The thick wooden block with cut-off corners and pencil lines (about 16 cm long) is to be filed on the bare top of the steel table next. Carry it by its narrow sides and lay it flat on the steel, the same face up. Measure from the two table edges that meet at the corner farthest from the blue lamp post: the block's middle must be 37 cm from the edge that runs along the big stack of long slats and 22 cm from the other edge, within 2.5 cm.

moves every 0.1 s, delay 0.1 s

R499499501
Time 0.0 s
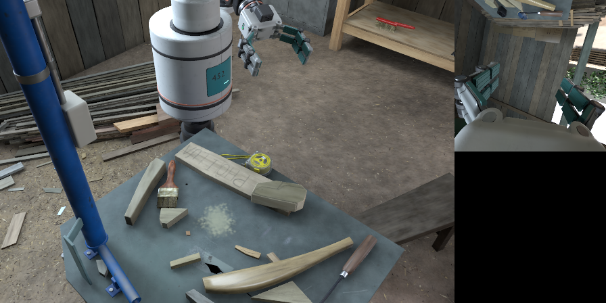C543 R533623447539533414591502542120e481514561

R499501500502501498500
R498503499505502495500
R497507497508504492500
R496509496511505489500
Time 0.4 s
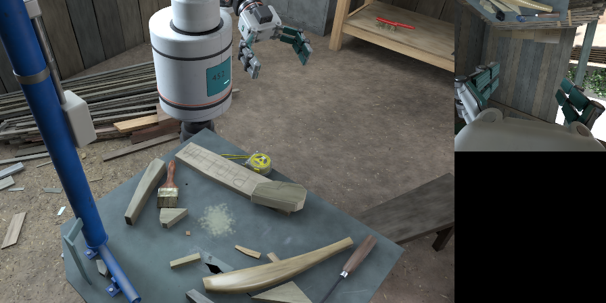C543 R532625446538537415592493538120e482514560

R496511496513506488500
R495511496513506488500
R496511496512507488500
R496511496512507489500
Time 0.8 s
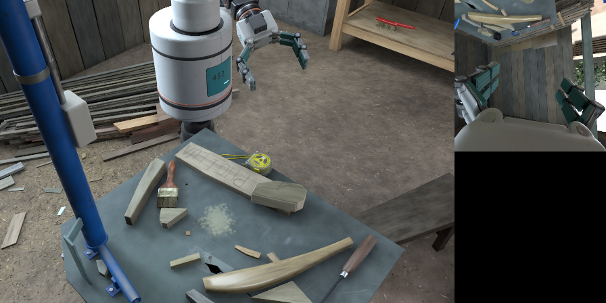C543 R531630444538546420592469526120e482515557

R496511496513507489500
R496512496513507489500
R496512496512507489500
R496512496512507488500
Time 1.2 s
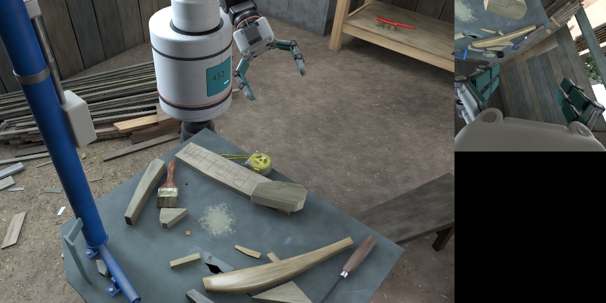C543 R529636442538554425586450508120e482516554

R496512496512507488500
R496512496513507489500
R496512496513507489500
R496512496512508489500
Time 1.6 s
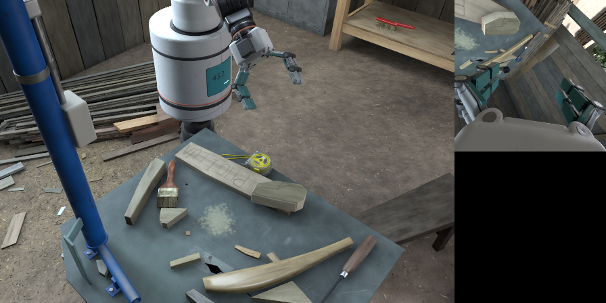C543 R528642439541561432575436487120e483517548

R496513496512508489500
R496513496512508490500
R496513496513508490500
R497513496513508489500
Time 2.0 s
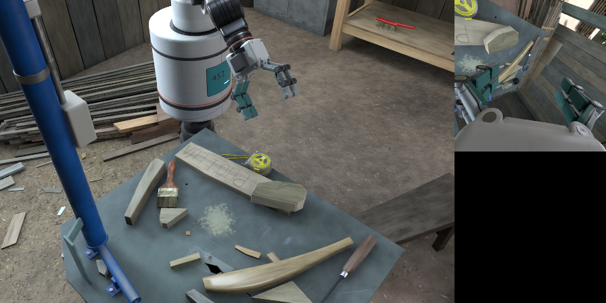C543 R527649437543567439561429465120e483519541

R497513496512507489500
R497513496512507489500
R496514496513508489500
R496514496513508490500
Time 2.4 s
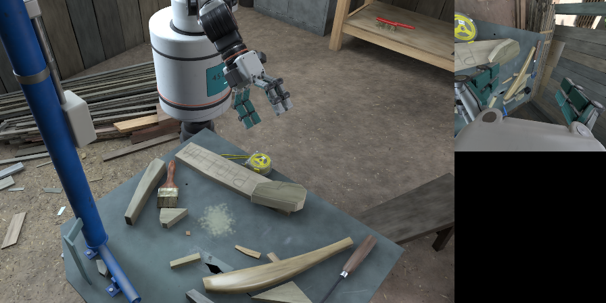C543 R525655435548570447543429445120e483523532

R496514496512508490500
R497514496512508490500
R497515497513507489500
R496515496513507489500
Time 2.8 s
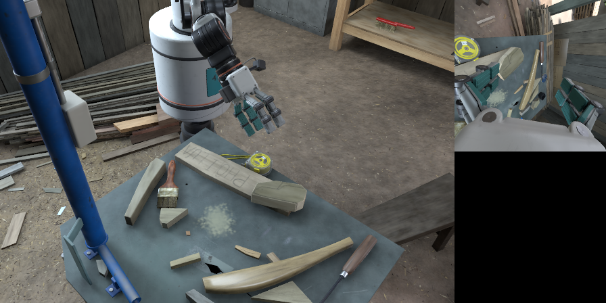C543 R524662433553571455524436427120e482528523

R496515496513507490500
R497515496513507490500
R497516496513507490500
R497516496514507490500
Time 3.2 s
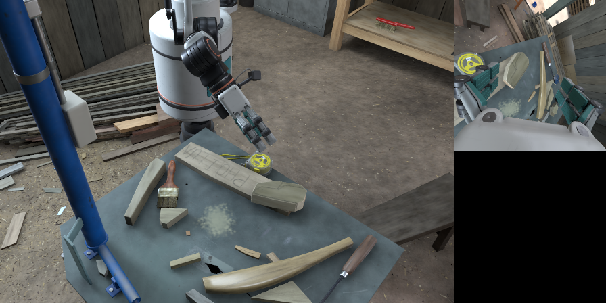C543 R523670430560571463505450414120e480535512

R496516496514507490500
R496517496514507490500
R497517496514506490500
R497517496514506490500
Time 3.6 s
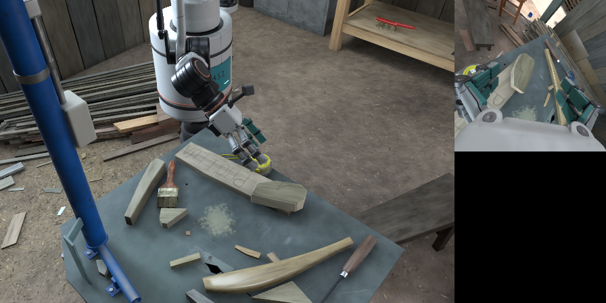C543 R521678428568568471489471405120e477544502

R497518496514505491500
R496519496514505491500
R497516496512504491500
R497512497510503493500
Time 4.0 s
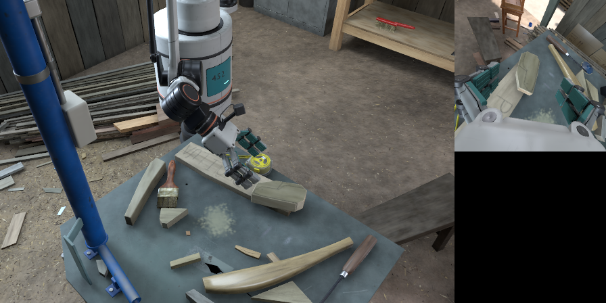C543 R520687425575563480479494402120e473555493

R498507499506502496500
R500502501502501499500
hold
hold
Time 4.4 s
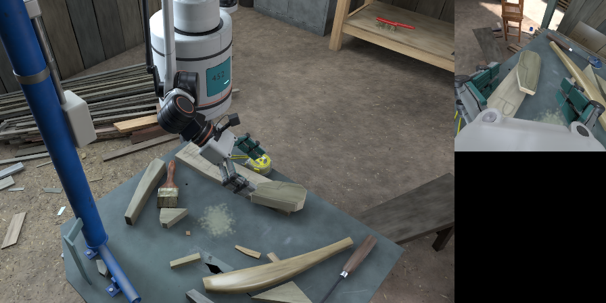C543 R519689425577562482476500403120e472558491

hold
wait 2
R500497502
hold
hold
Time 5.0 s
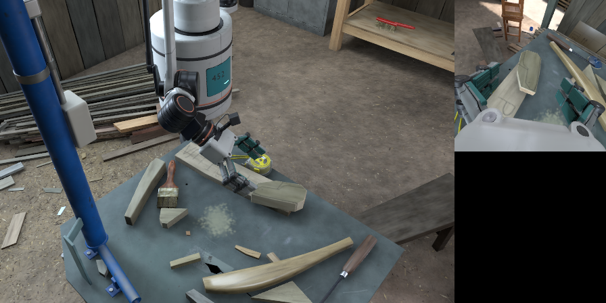C543 R519689425577562482477500403120e472558491

R502499501
R511505499
R522512497500501500483
R528518495
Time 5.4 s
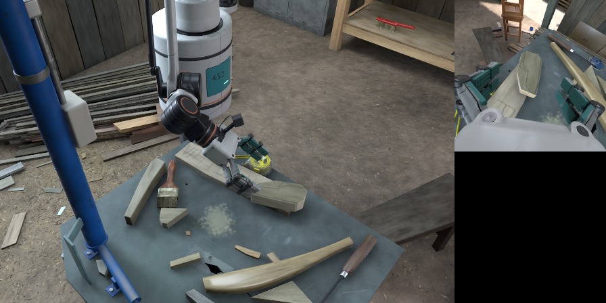C543 R524692424576562481476500403120e475560489

R529520495500500500474
R525518495
R519514497
R513509498
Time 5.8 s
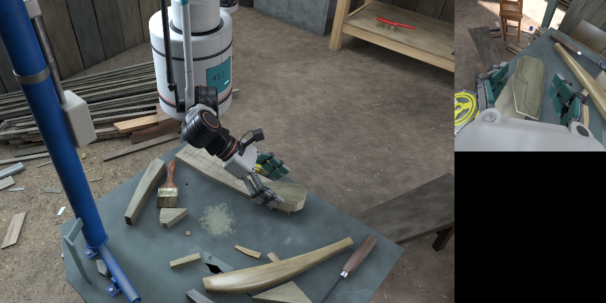C543 R536700422576562481476500403094e483568485

R509505499
R505502500
hold
hold
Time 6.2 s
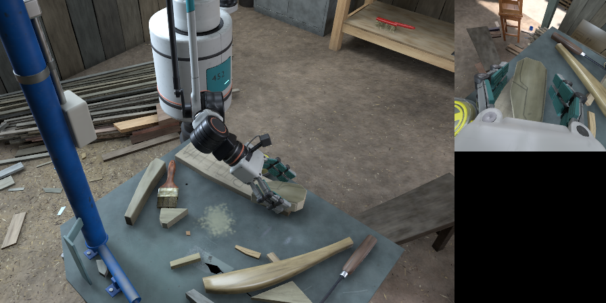C543 R538702421576562481476500403094e484570484

R499498501500500500465
hold
hold
hold
hold
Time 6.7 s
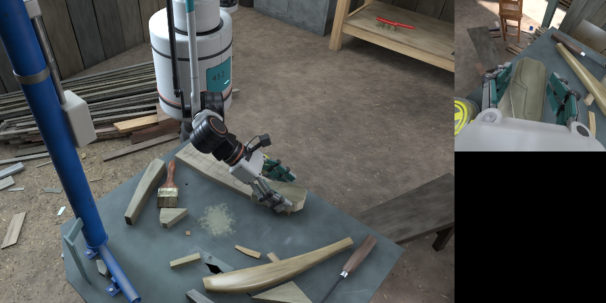C543 R538702421576562481476500403068e484570484

hold
R500497501
R500492501
R500486501
R497480500
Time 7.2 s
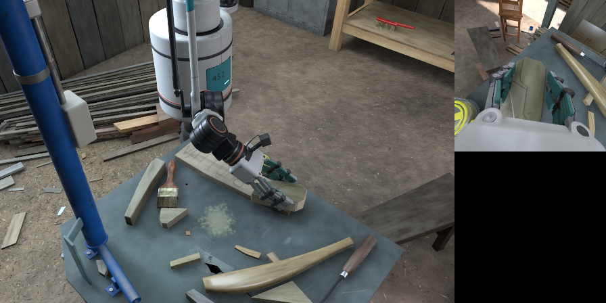C543 R538701421576562482476501403068e484568485

R492476498
R486479495
R483484494
R489491496
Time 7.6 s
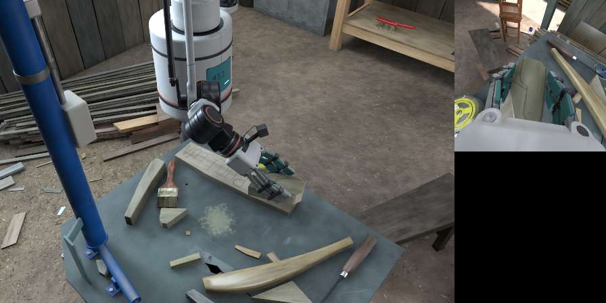C543 R534692419576562482476501403068e480562488

hold
hold
hold
R488497496499503500500
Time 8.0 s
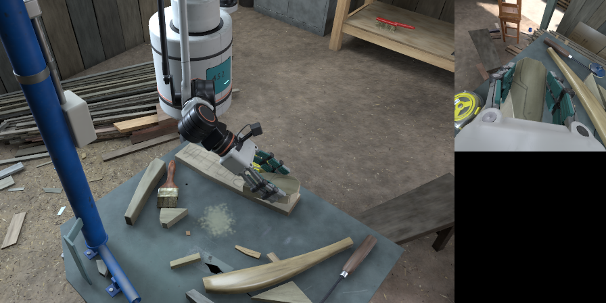C543 R532691418576562482476501403068e480561489

R476497490499505500500
R466499486500507500500
R463503484500509500500
R463510484500511500500
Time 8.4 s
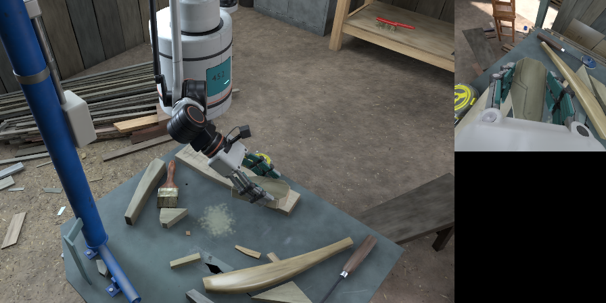C543 R521691413575562475468500405068e473562488

R466517486500511500500
R476522490500507500500
R486524495500503501500
R494521498
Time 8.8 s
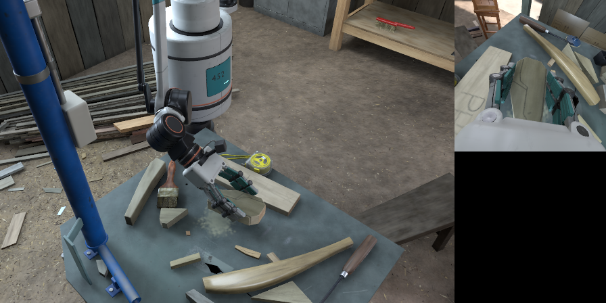C543 R508700407571561466456501410068e467571483

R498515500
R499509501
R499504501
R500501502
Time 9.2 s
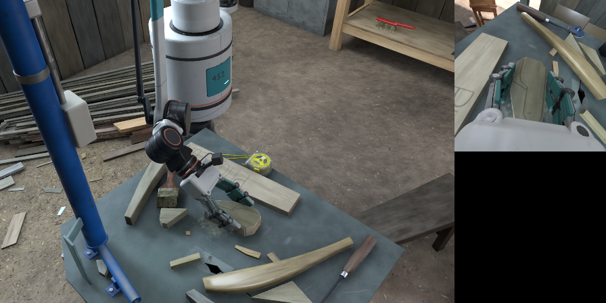C543 R507707406571562465456500410068e467576481

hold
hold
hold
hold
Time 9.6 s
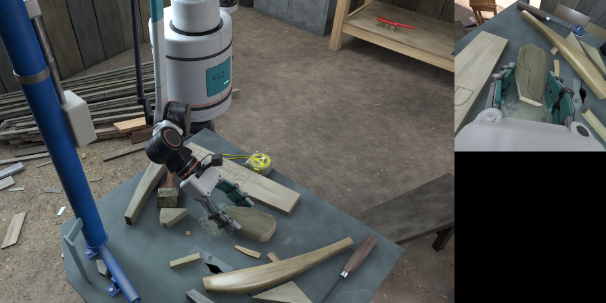C543 R507707407570562465456500410058e467576481

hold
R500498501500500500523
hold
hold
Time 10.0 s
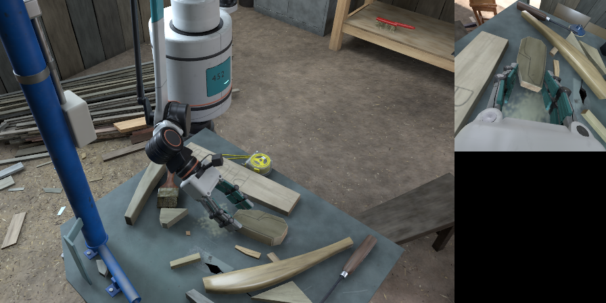C543 R507707407570562465456500410072e467576481

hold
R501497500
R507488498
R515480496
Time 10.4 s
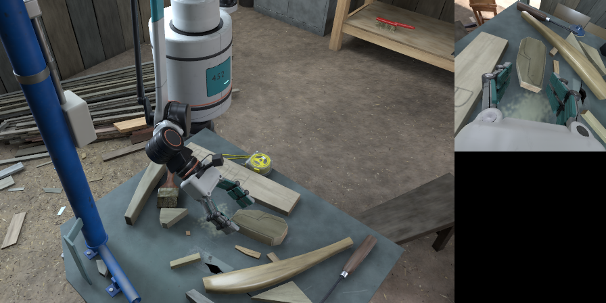C543 R508705406571562466456500410082e468574482

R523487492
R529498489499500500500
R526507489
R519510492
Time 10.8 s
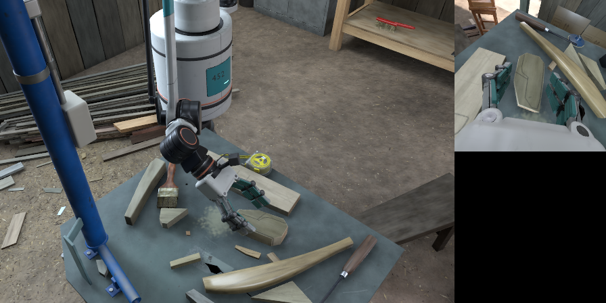C543 R520704401570562465456500410082e475574482

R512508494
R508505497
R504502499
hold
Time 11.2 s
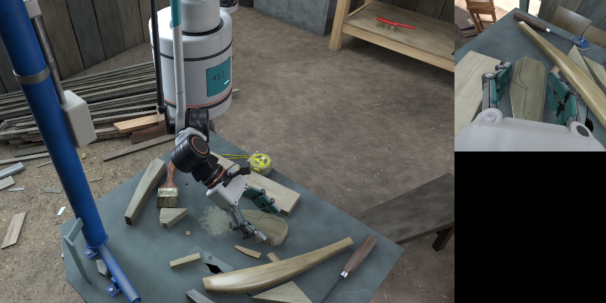C543 R524708399570562465456500410082e477578480

hold
R500498502500500500478
hold
hold
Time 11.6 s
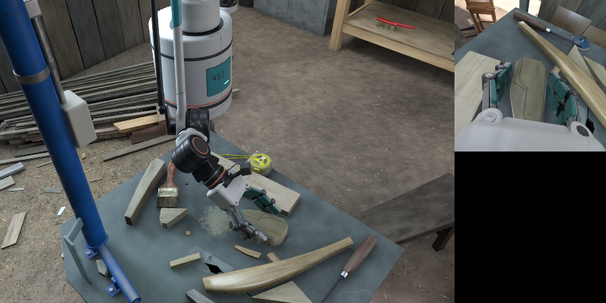C543 R524708399570562465456500410069e477578480

hold
R500498501
R500495501
R499490501
R498485502
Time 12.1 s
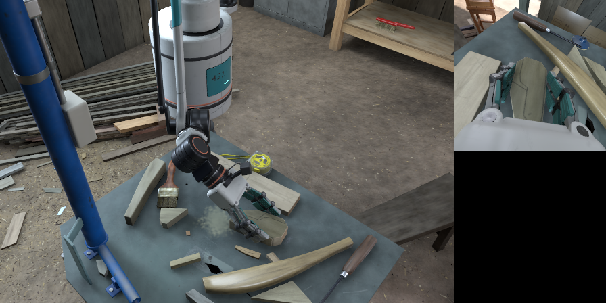C543 R524707399570562465456500410068e477576481

R496483503
R493485505
R491489505
R494493503
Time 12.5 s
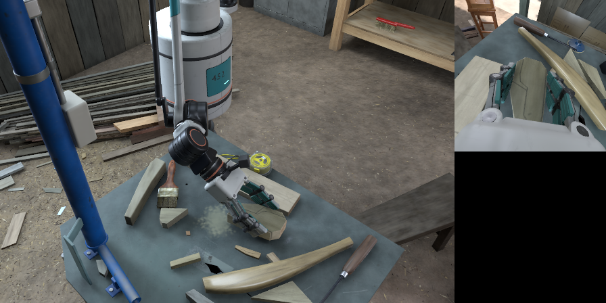C543 R521701400570562465456500410068e475571483

hold
hold
R488498507
R476498512
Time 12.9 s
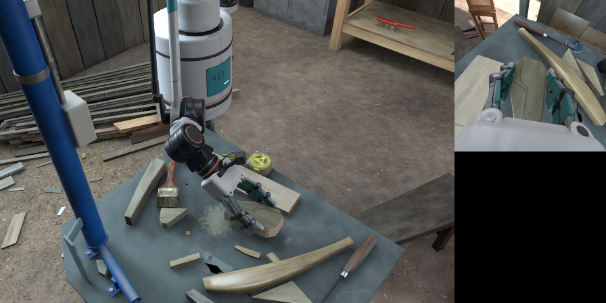C543 R520700401570562465456500410068e474571483

R471503514
R474510513
R483513508
R493513504
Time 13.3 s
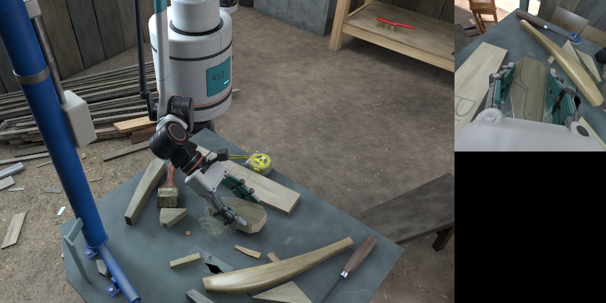C543 R508703406571561465456500410068e467573482

R498509502
R500505502
R500501502
hold
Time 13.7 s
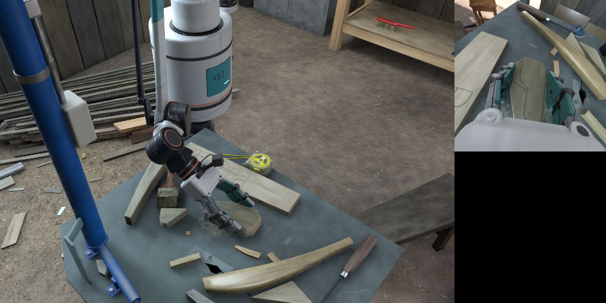C543 R507708406571562465456500410068e467576481

hold
R500499501500500500516
hold
hold
R500499501
